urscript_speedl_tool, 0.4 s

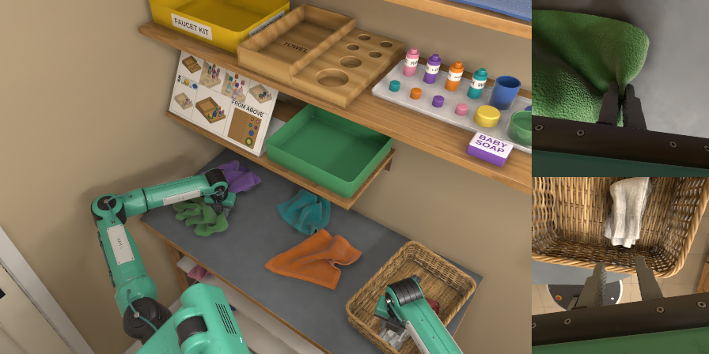R 318 1221 585, 4 100 7, 89 0 -46, 37. L -210 1335 1120, 3 99 13, 98 0 -21, 7. Base. Camera 1362, -3 71 70, 100 4 0

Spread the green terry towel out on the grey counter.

speedl(in_tool([0.000, 0.000, 0.000, 0.00, 0.00, 0.00]), a=5) # right
rq_move(170) # right
speedl(in_tool([-0.033, 0.001, -0.067, -0.01, 0.07, 0.03]), a=5) # left
rq_move(242) # left
set_base([0.000, 0.000, 0.000])
